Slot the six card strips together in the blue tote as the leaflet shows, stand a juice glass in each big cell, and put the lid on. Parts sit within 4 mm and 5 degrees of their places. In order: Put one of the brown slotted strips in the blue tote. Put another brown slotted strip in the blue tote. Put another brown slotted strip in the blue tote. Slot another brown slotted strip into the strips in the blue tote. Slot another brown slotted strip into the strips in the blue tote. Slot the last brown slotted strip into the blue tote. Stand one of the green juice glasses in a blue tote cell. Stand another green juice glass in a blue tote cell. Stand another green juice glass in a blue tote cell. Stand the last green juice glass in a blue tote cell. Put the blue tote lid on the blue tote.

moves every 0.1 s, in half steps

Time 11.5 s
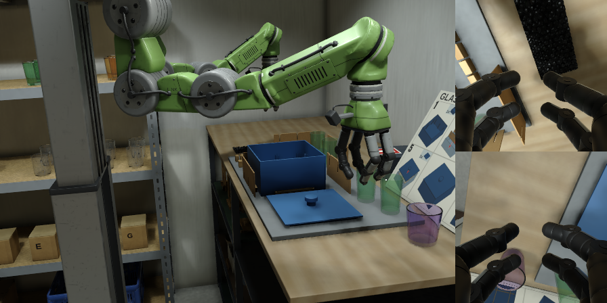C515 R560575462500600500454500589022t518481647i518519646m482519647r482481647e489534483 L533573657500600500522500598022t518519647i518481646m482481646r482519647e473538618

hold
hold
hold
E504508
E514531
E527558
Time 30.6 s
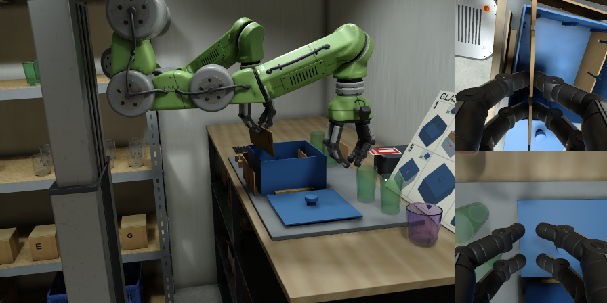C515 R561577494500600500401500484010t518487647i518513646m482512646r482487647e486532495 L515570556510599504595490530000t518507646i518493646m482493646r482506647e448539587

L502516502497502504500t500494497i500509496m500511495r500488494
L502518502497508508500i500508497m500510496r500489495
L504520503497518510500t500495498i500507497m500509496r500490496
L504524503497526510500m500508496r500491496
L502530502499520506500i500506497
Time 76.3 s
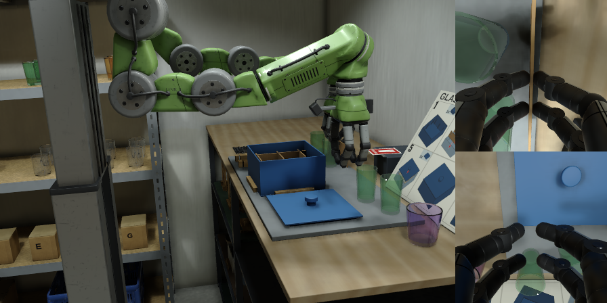C515 R561577494500600500484500599010t518487646i518513646m482513646r482486647e486534495 L583595608500600500599500514001t518508647i518491647m482491647r482509647e505527600

L496502501t500494496i500510495m500509495r500491495
Lt500488493i500518490m500518490r500483491
Lt500484492i500522488m500522488r500478488
hold
hold
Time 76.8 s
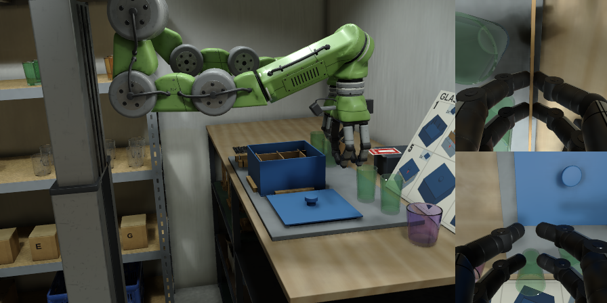C515 R561577494500600500484500599010t518487646i518513646m482513646r482486647e486534495 L583595608500600500599500514000t518507646i518493646m482493646r482507646e505527600

Lt500486493
L494498501
hold
hold
hold
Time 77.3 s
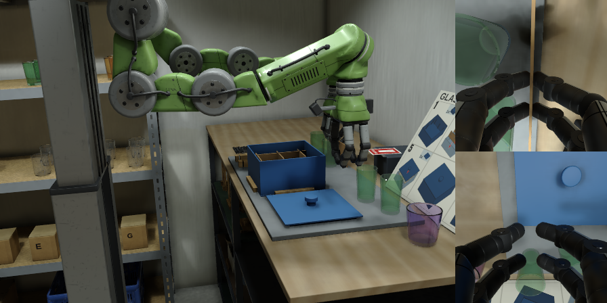C515 R561577494500600500484500599010t518487646i518513646m482513646r482486647e486534495 L582595608500600500599500514000t518507646i518493646m482493646r482507646e505527600

L498476500
L496450499
L494424497500498500500
L487410490500494500500
L475408478500484500500
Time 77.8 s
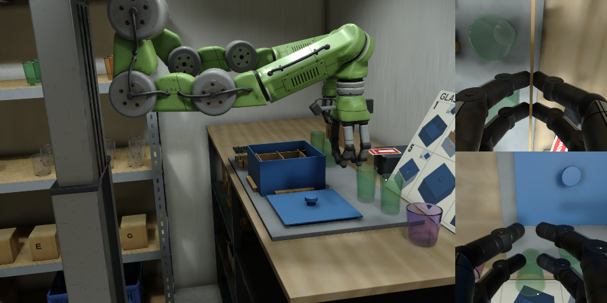C515 R561577495500600500484500599010t518487646i518513646m482513646r482486647e486534495 L581579607501600500598499518000t518507646i518493646m482493646r482507646e504522600

L464416469500474502500
L457440460500468502500
L454464455500464502500
L452484455500464502500
L452494455500464502500
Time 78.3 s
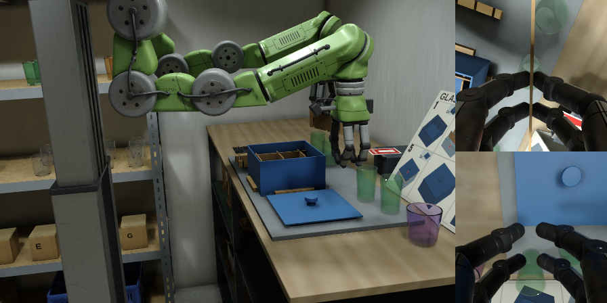C515 R561577494500600500484500599010t518487646i518513646m482513646r482486647e486534495 L570567596502600500588498547000t518507646i518493646m482493646r482507646e494522595

L452500455500464502500
L452502455498464502500
L452502455498464502500
L452500455499462504500
L452500455500462502500e468504483
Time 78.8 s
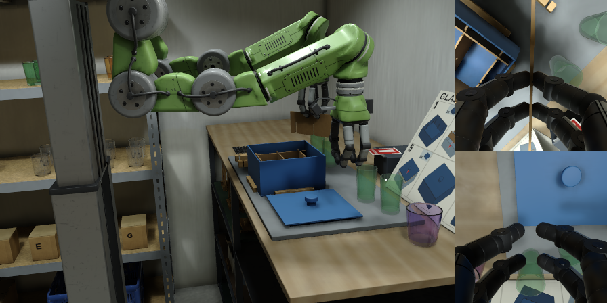C515 R561577494500600500484500599010t518487646i518513646m482513646r482486647e486534495 L558567584501600500568499574000t518507646i518493646m482493646r482507646e484528590

L454502455500464502500e468502485
L452502455500464502500e470508486
L452502455500464502500e470510486
L454500457500464502500
L454500457500464502500
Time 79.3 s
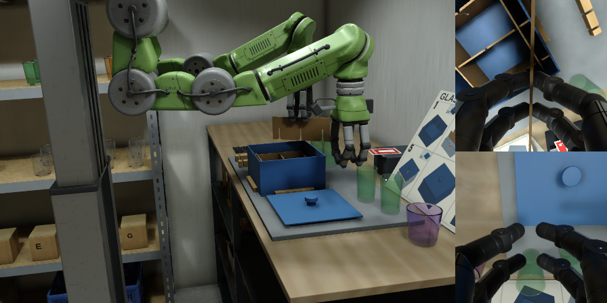C515 R561577494500600500484500599010t518487646i518513646m482513646r482486647e486534495 L545568572501600500539499592000t518507646i518493646m482493646r482507646e474530586

L452502455498464500500
L454500455498466500500
L455500459500466502500
L457500462500468502500
L466500469500474502500
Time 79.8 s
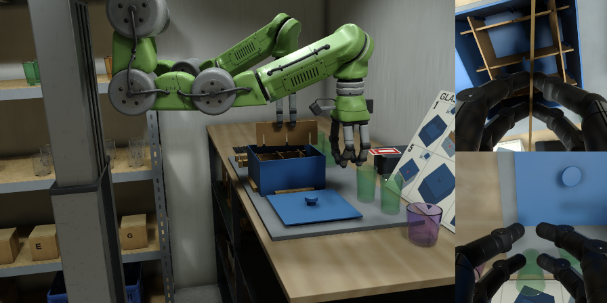C515 R561577494500600500484500599010t518487646i518513646m482513646r482486647e486534495 L534568560501600500509500600000t518507646i518493646m482493646r482507646e466533584

L475500478500482502500
hold
L494500499498498500500
hold
hold
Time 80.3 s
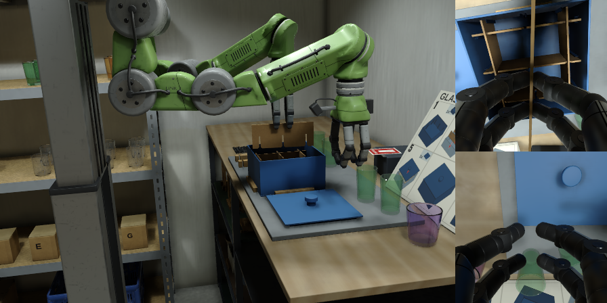C515 R561577494500600500484500599010t518487646i518513646m482513646r482486647e486534495 L532568558500600500503500600000t518507646i518493646m482493646r482507646e464534583

hold
hold
L500504498
L502512498500500502500
L502516500500496502500
L500520502500492500500r500480490
